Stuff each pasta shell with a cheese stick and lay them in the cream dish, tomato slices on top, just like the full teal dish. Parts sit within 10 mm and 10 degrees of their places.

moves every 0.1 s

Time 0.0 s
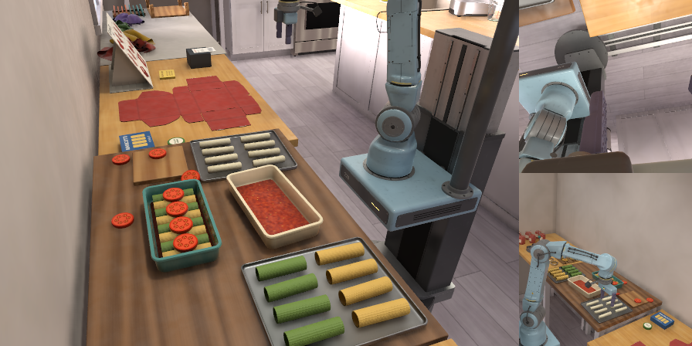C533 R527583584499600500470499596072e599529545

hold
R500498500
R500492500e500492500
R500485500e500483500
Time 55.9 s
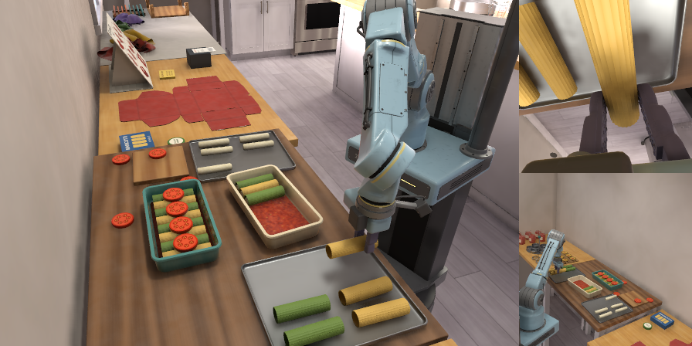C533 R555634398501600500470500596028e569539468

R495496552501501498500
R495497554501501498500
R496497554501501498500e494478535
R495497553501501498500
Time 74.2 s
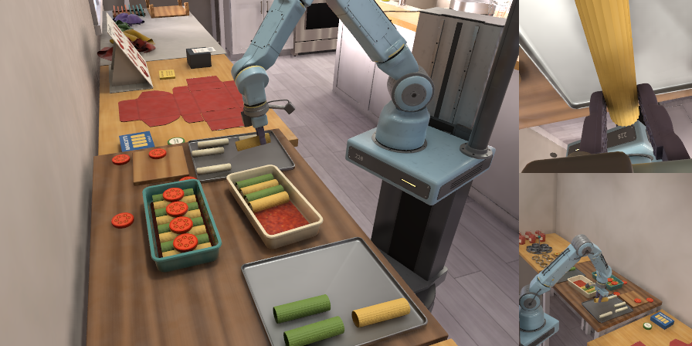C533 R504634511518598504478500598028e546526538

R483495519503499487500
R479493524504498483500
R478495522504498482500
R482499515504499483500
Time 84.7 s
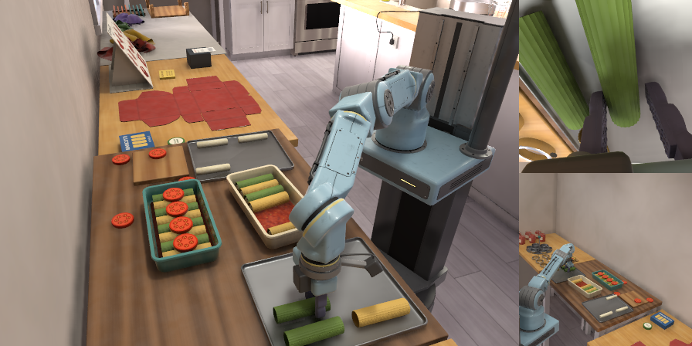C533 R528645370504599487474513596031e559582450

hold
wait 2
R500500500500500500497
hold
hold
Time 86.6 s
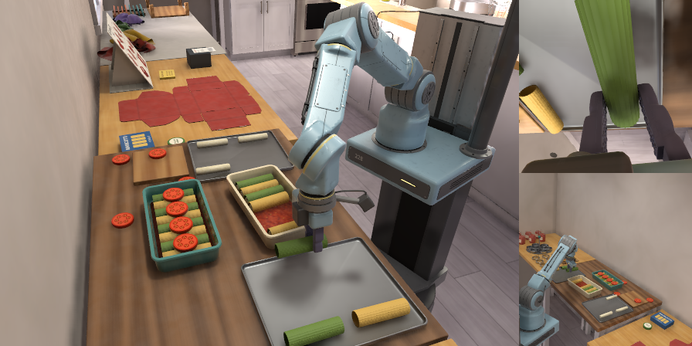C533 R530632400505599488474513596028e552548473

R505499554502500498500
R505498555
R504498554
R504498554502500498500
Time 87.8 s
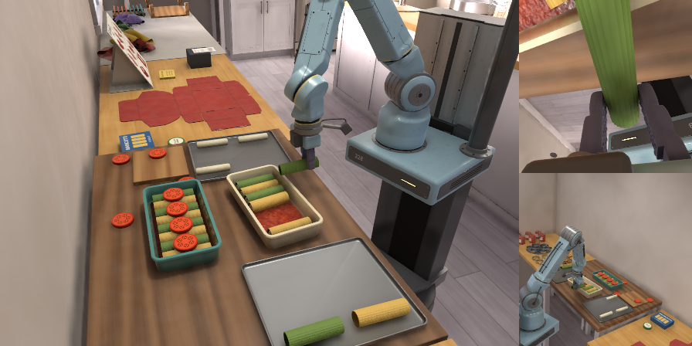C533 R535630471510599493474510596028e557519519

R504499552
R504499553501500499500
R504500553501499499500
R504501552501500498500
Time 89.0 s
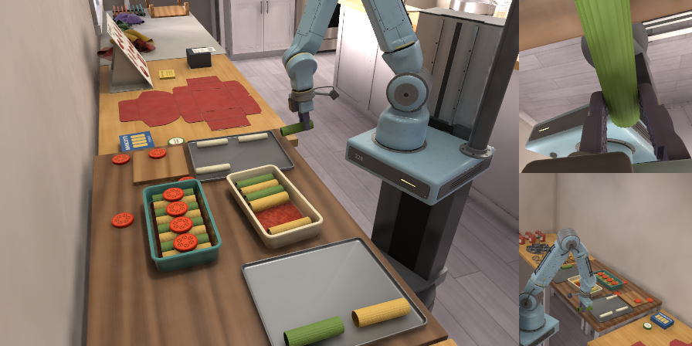C533 R539634531515599497474507596028e568513551

hold
hold
hold
hold
R495498506501499495500
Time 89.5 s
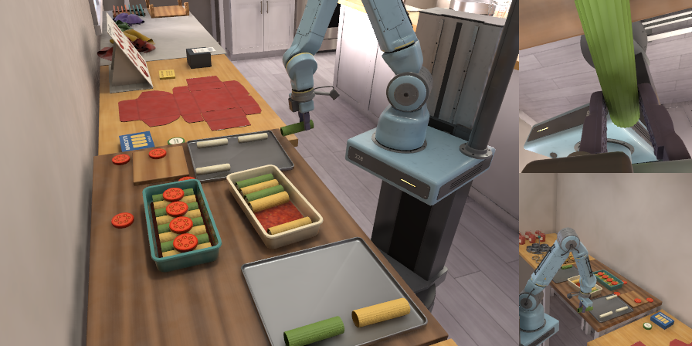C533 R539634532516599497474507596028e568513551

R489496513503499490500
R482495521504500486500
R479494525505500482500
R479497522505499481500
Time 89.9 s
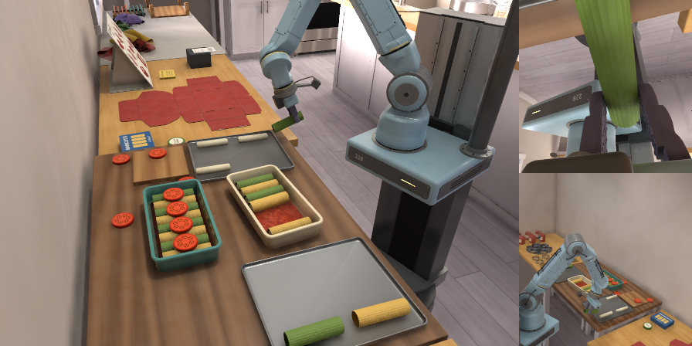C533 R531632541538592504475506597028e560519555

R482501515505499482500
R486505506505500485500
R486507499504500488500
R482506495502500493500
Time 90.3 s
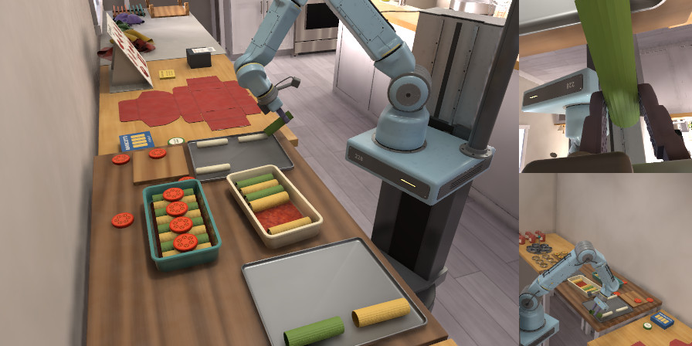C533 R524634543557582509476506597028e547529555

R477503493e483516499
R476502493
R476503493
R480503494
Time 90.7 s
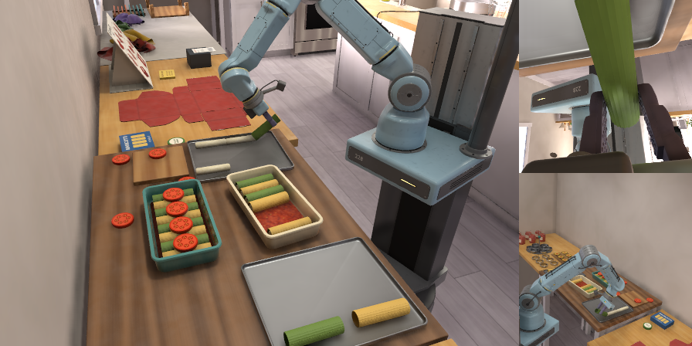C533 R513635540557581509476506597028e540535554

R484503495
R489503497
R492504498499500502500
R497506500498500508500
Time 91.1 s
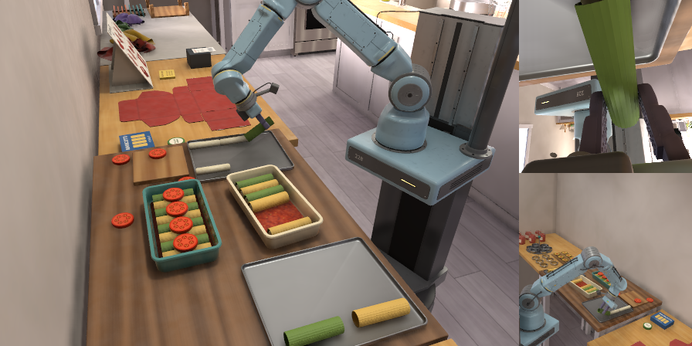C533 R509637539555583509476506597028e537539553

R502509501496500513500
R503509500495500516500
R500509500496500517500
R497508499496500514500
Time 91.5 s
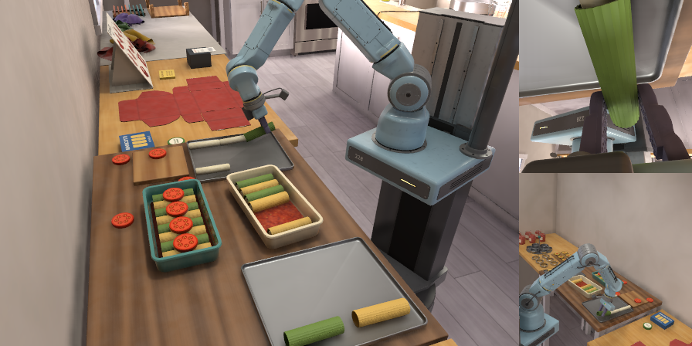C533 R510640539537593504474506596028e543533556

R496506498497500510500
R497503499498500506500
hold
hold
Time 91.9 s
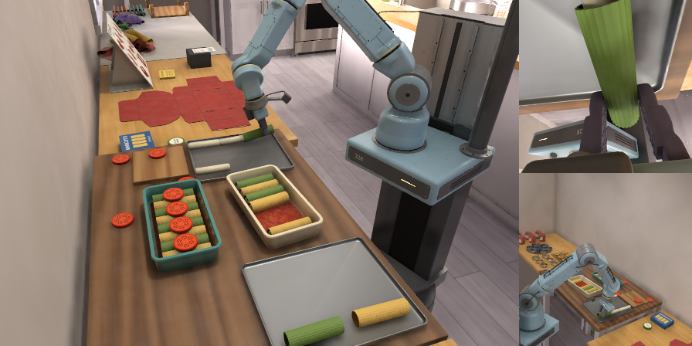C533 R508642539527596500474507596028e545532558

hold
R492502498500500502500
R484504496499499505500
R478504494498499505500e493508503
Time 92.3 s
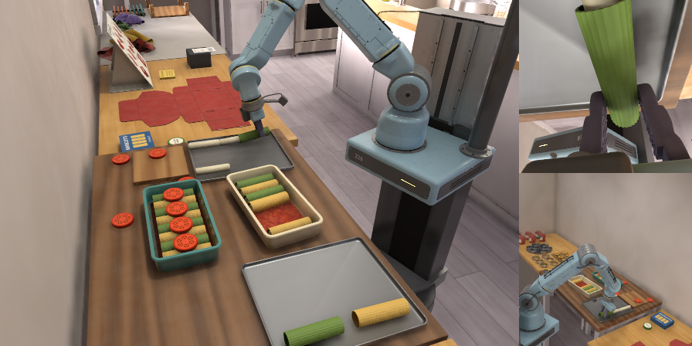C533 R504643537523597500472507596028e544533557

R475503493498500505500e491510502
R473503493499500504500e489511499
R474502492499500503500
R479502494499500502500
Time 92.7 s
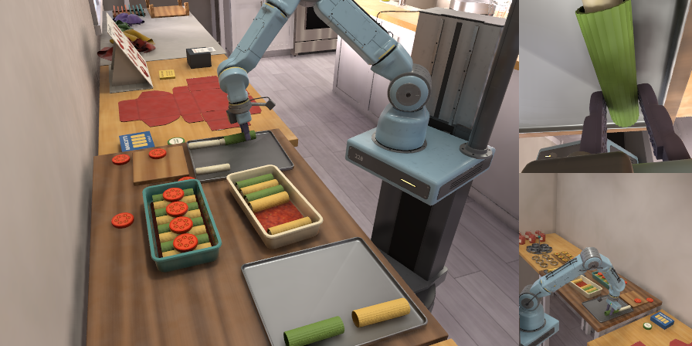C533 R493644534518598498472507596028e539537557

R485501496
R492500497
hold
hold
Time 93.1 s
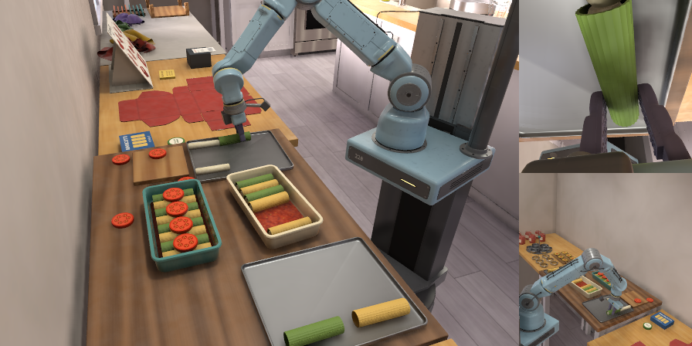C533 R490644533518598498472507596028e537539556

R502492501500500501500
R503481500500500502500
R506471493498500504500
R508467484496500504500
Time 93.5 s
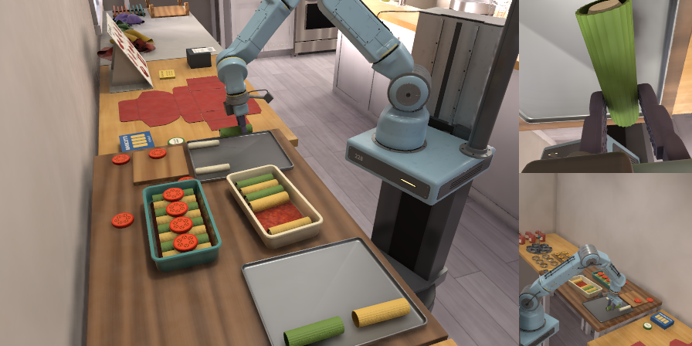C533 R491635531513599495472508596028e542534556

R512477468495500501500
R515491453495499498500
R516498446494498496500e496500486
R516498448494498496500e494503488
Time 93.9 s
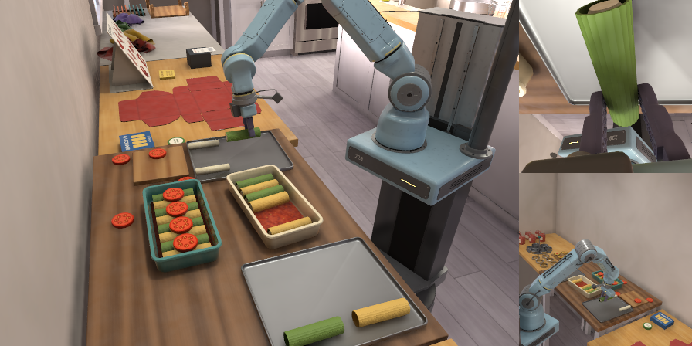C533 R497631514516598489471516594028e545529551

R516499448494499496500
R516499447494499496500
R517499446493498496500
R516499447493498496500
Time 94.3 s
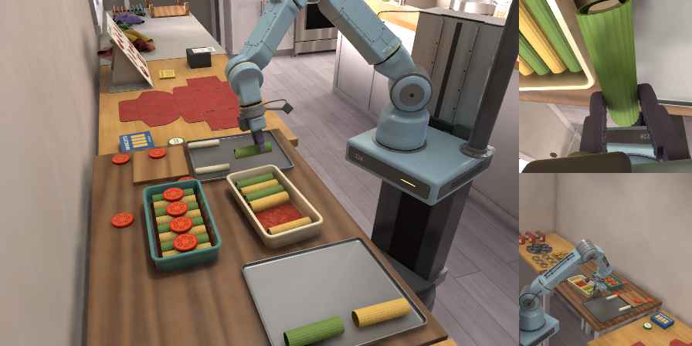C533 R505630487523595479470528591028e541531543

R515498448494499496500
R516498448494499496500e489510483
R516499448494498496500
R516499448493498496500
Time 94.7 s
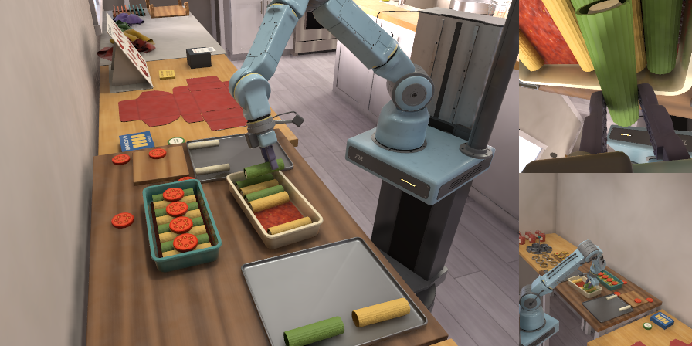C533 R512629464529591471469538587028e537536535

R516498447493499496500
R516498448494499496500
R515499450494499496500
R514499454494499497500
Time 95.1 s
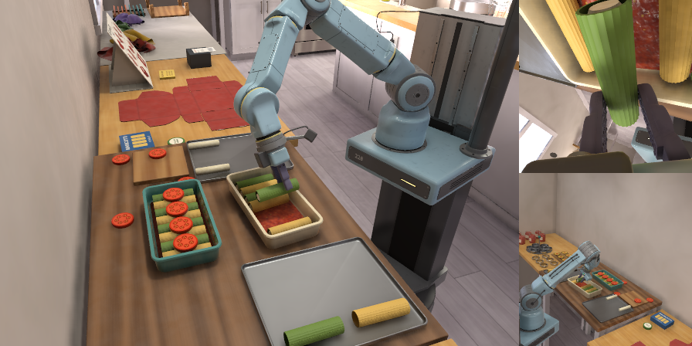C533 R520629441536586463471548583028e533541523

R511499466496499498500
R508499477497499498500
R503499489
hold
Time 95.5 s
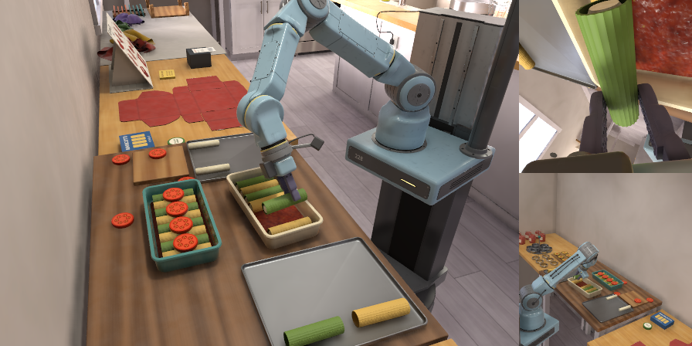C533 R522628432538584461471551581028e531545517

R500500500
hold
R500501500
R499507501500500501500
R498515501499500502500e494509502
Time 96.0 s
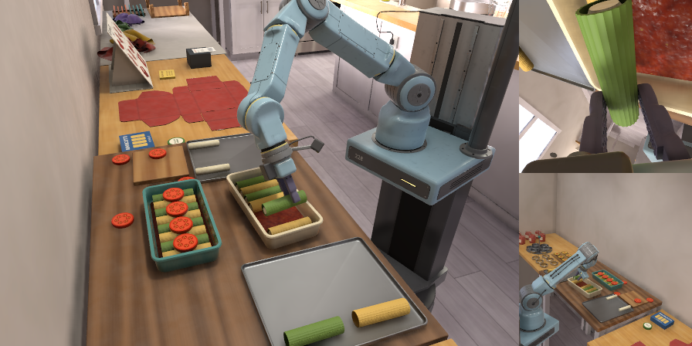C533 R522631432537584460470551581028e531545517

R499521501
R499524501
R500520498500500501500
R501515495
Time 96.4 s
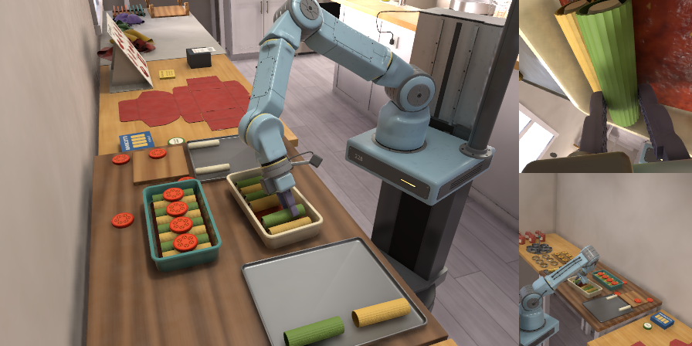C533 R522640432536584460470551580028e528551516

R503508494
R503503494
hold
R500500499500500500503
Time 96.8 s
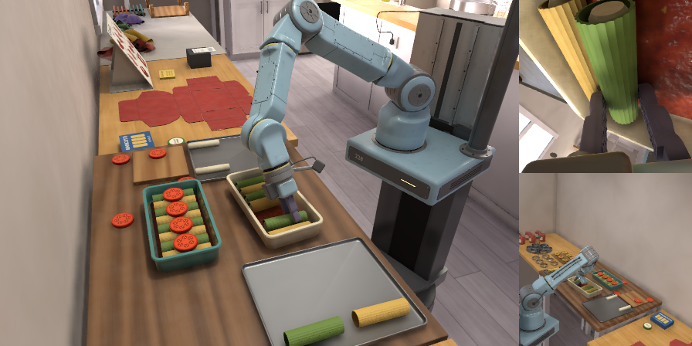C533 R523642430536584460470551580028e528552514

hold
hold
hold
hold
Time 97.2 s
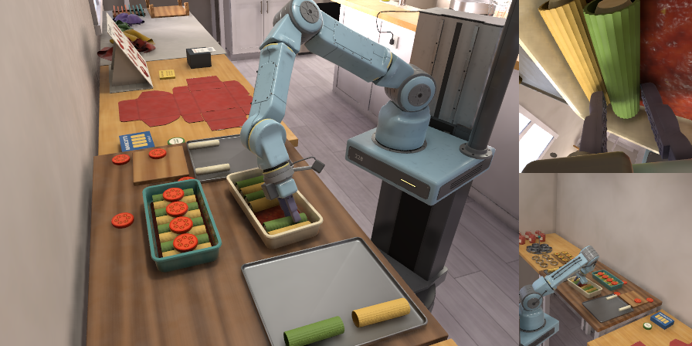C533 R523642430536584460470551580031e527552514

hold
R498494502
R496487504
R496476505
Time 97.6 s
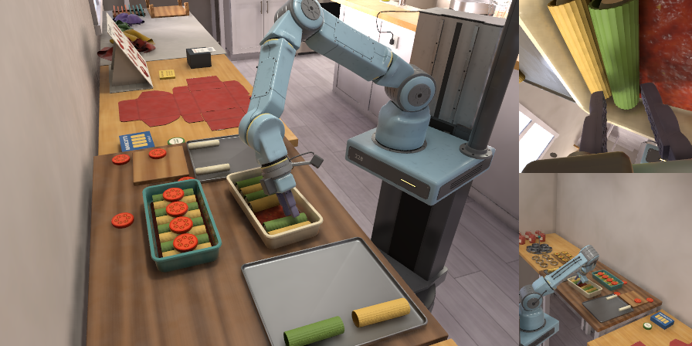C533 R522638431536584460470551580031e528551515

R499468501500500500508
R509471488503501502500
R518482473506502504500
R525494463507502506500
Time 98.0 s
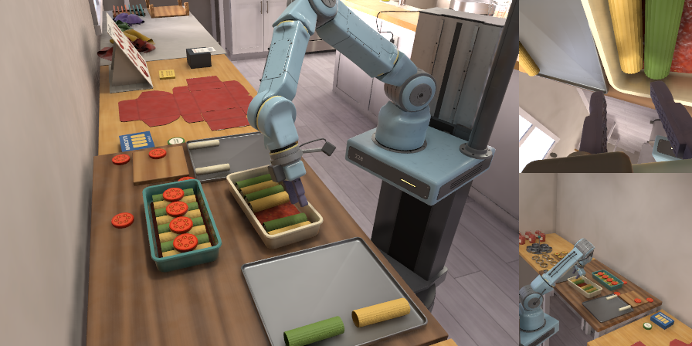C533 R527627424531588464469545584039e535542510

R526502461508503507500e522494455
R528506459509503507500e524498452
R528507458508503506500
R528506458508502506500
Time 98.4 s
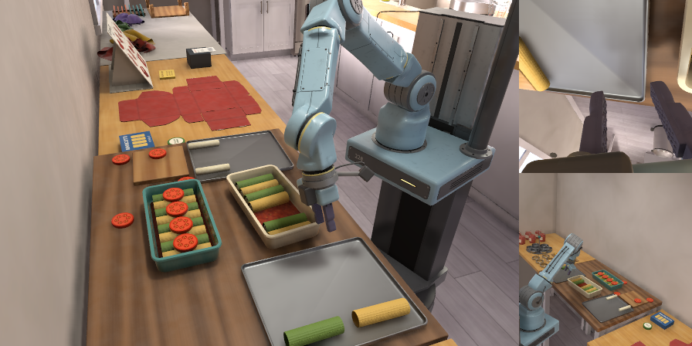C533 R538629408523594473469533589039e546541489

R528506459508502507500
R528506460508503507500
R529506459509503507500
R528506459509503507500
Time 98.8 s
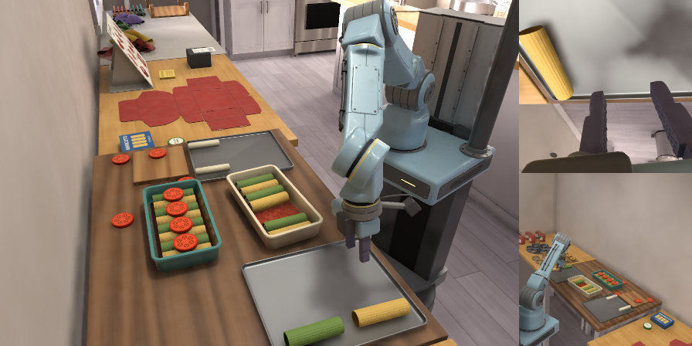C533 R552632387511599487470516594039e561545468

R527506460508503506500
R527506461507502506500
R524506464507502506500
R519504472506502505500
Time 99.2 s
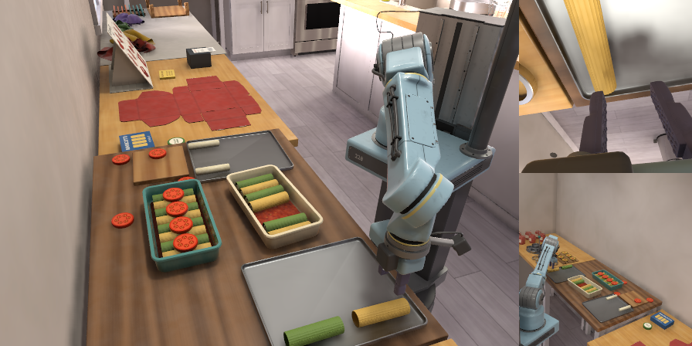C533 R563634371502600498473503596039e575558451

R513502482503501503500
R506501491
R501500498500500500500
hold
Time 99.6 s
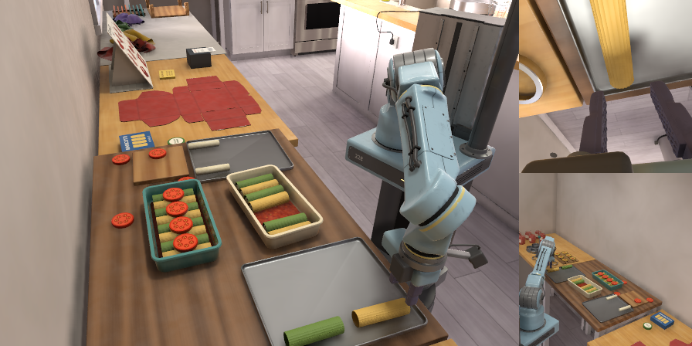C533 R565635368500600500474500596039e580564446

hold
R497506499
R494512499500501500500
R494518499
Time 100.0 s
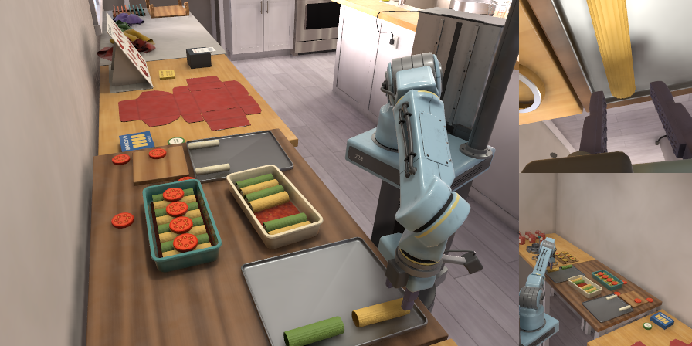C533 R564638367500600500474500597039e580566445

R496519499
R498519500
R499514501
R500508501
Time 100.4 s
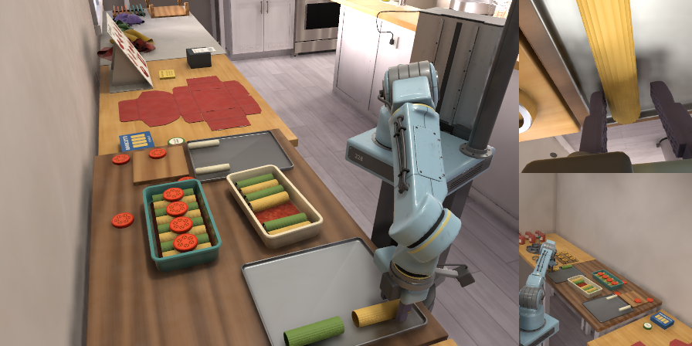C533 R563645368500600500474500597039e578570444

hold
hold
R500499500500500500491
hold
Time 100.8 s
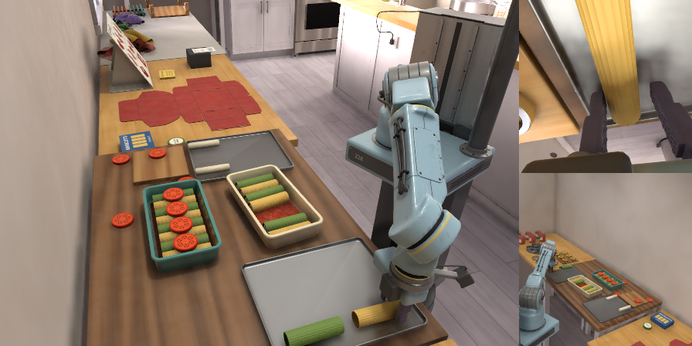C533 R563646368500600500474500597036e578570444

hold
hold
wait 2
R500500500500500500497
hold
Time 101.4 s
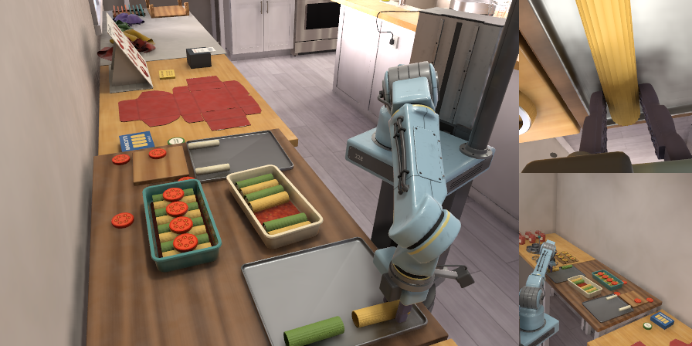C533 R563646368500600500474500597028e578570444

hold
hold
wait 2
R500491500
R499481501
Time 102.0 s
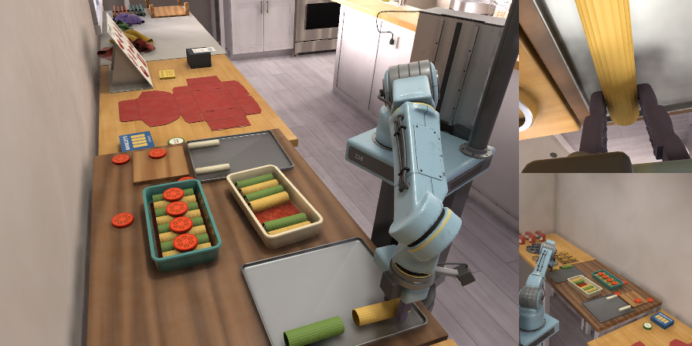C533 R563643368500600500474500597028e579569444

R497472508e496480510
R493470517e491470517
R487478532501500499500
R483491544
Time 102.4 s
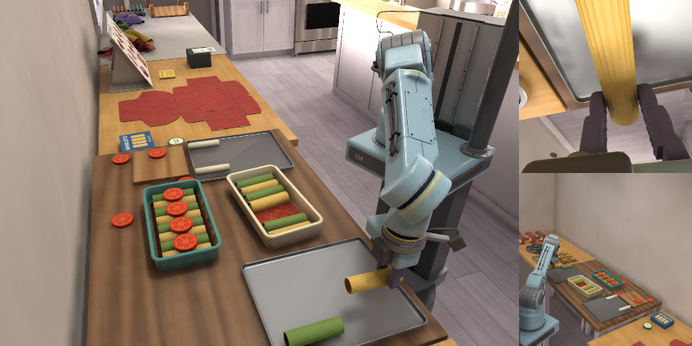C533 R559633378501600500474500597028e575557451

R480499549
R480499550500501498500
R480498552
R480498551501500498500
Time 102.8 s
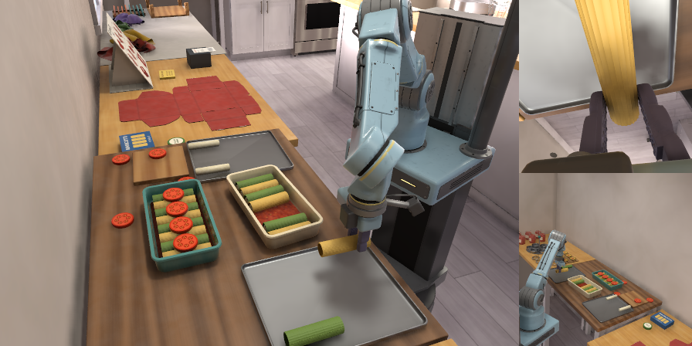C533 R551632398502600500475501597028e567542467

R481498551
R480498551501500499500e486480535
R480498550501500499500
R480499551501500498500
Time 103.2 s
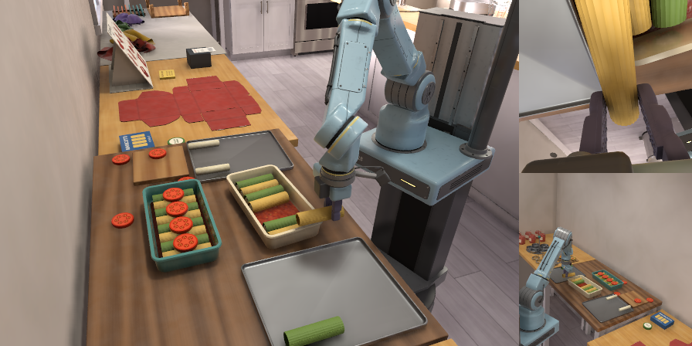C533 R542632420504600501475500597028e562532482

R480499551
R480498550501500499500
R480498550501500499500
R480498550500500498500
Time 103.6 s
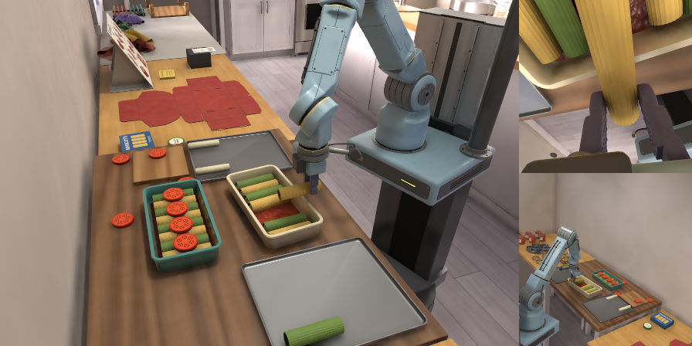C533 R532631446506600502475500597028e558526496

R480499550
R481499550501501499500
R481498550501501499500e494494531
R480498550501500498500
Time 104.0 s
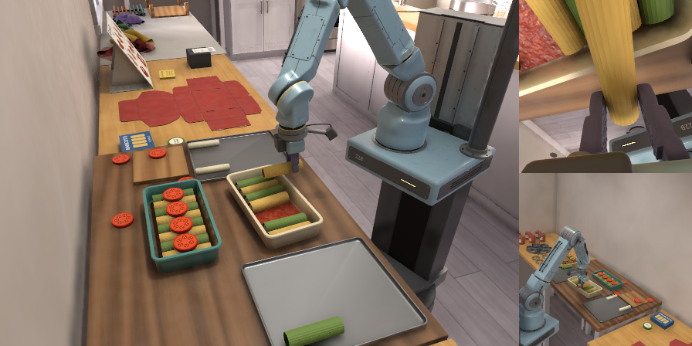C533 R523630468508600502476500597028e556522510

R480499550
R480500550500500499500
R480501550500500499500
R480503550501500498500
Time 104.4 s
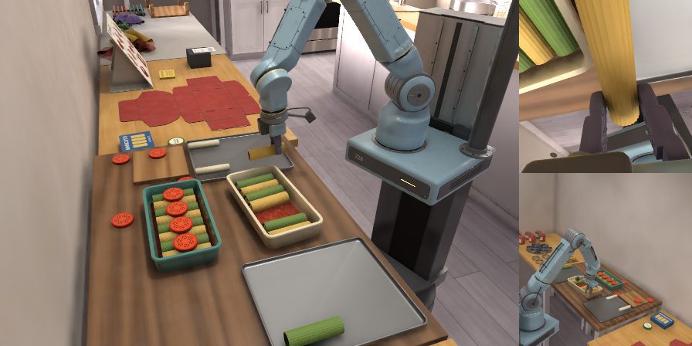C533 R514631491511599502475500597028e554521523

R481504549
R480505550
R480506549500501499500e490506528
R482507544e490508526
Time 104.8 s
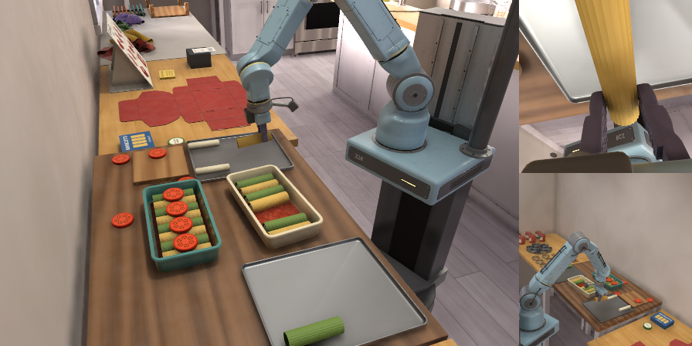C533 R505633513513599503476500597028e550523534

R486506535501500499500
R491503524
R495502512
R498501504500500500500
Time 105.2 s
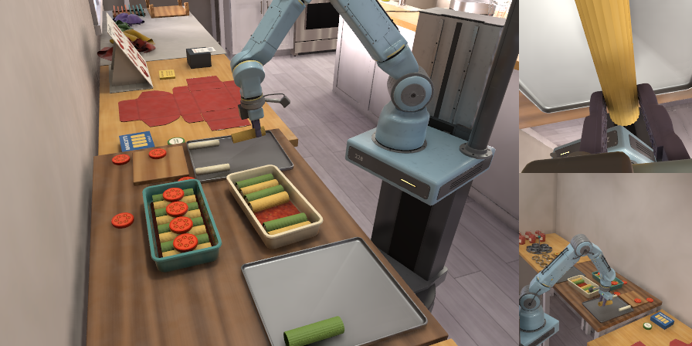C533 R502635522513599504476500597028e548525540

hold
hold
R500500500
R500500501
R496499505501500497500
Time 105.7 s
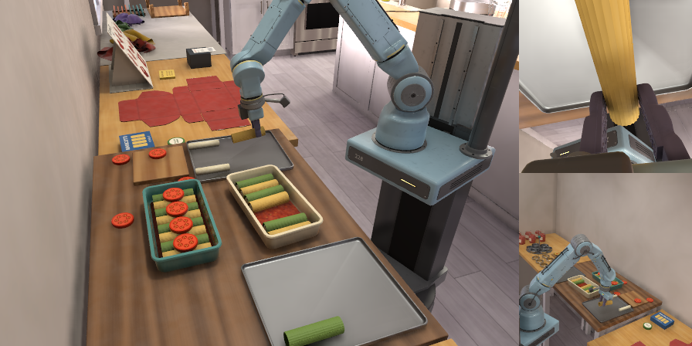C533 R502634522514599504475500597028e548525540

R490497510502500492500
R483495517503499487500
R479493522504499483500
R479495522504499482500
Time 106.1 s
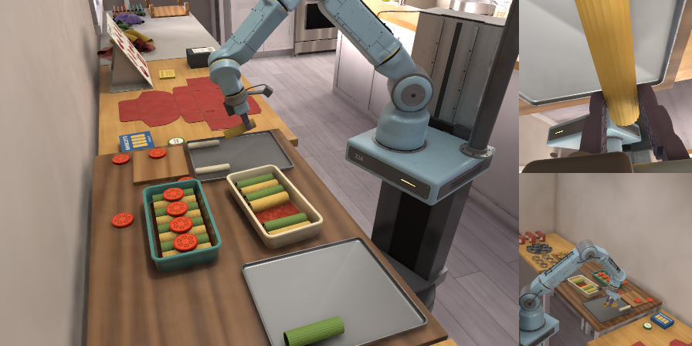C533 R494632530534594509475500597028e540532542

R481499516504499483500
R486503508504500485500
R490507501503500487500
R492509498502500491500
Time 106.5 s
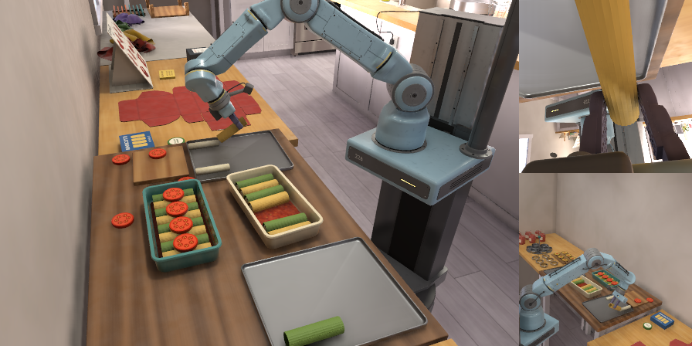C533 R488634533553584513474501597028e529546539

R492509497
R493507498500500500500
R495505499500500503500
R498507500498500509500
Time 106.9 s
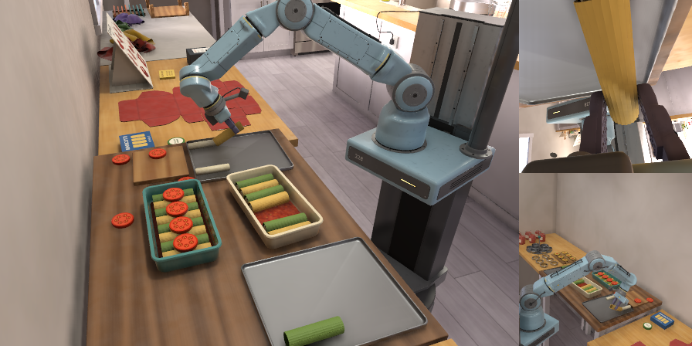C533 R485637532552585513474500597028e526550538

R502509501496500514500
R502509501496500515500
R499509499496500515500e512484513
R497507499497500513500
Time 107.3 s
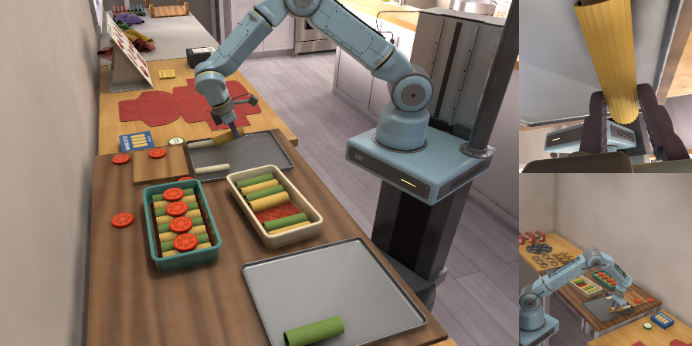C533 R486641532534594509474501597028e531543543

R497505500498500510500
R497503498498500506500
hold
hold
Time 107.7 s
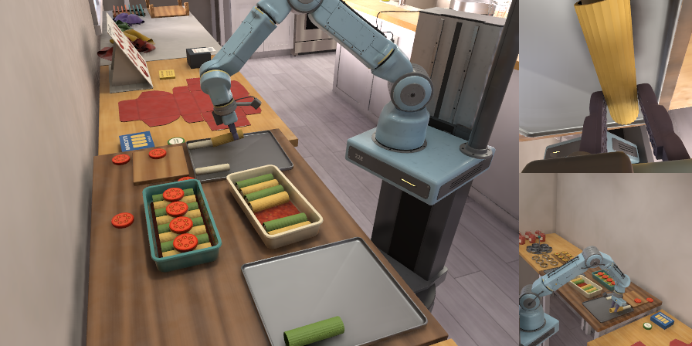C533 R485642532525597506474501597028e533541545

hold
R493501498500500501500
R485502496500500503500
R478503494499500504500
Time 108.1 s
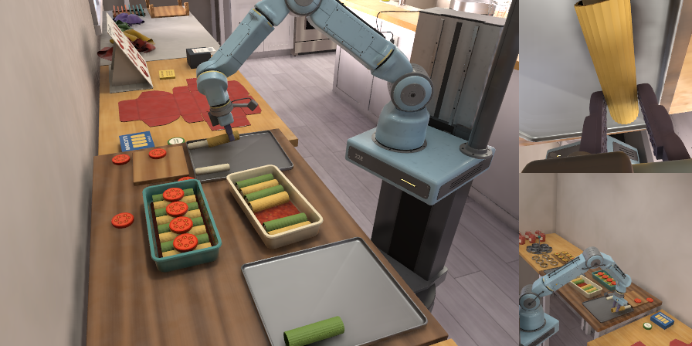C533 R482643531523597506474500597028e532542544

R475503494499500504500
R474503494499500504500
R475503494499500504500
R479501495
